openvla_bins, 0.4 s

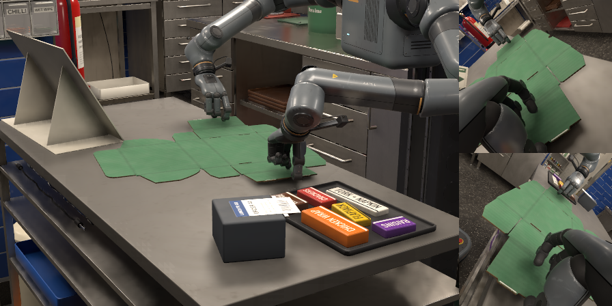R -34 -94 2130, 2 97 23, 32 21 -92, 27, tips 17 16 109, 26 74 109, 6 44 75, -13 40 67. L 134 47 1684, -1 93 37, 32 35 -88, 26, tips 17 -16 108, 26 -74 109, 6 -44 75, -13 -40 67. Base. Camera 1404, -1 -95 -30

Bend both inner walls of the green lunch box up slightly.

131 111 115 128 128 128 30 128 130 127 128 128 128 128 128 128 128 128 128 125 108 129 128 128 128 29 128 127 128 128 128 128 128 128 128 128 128 128 128 128 128
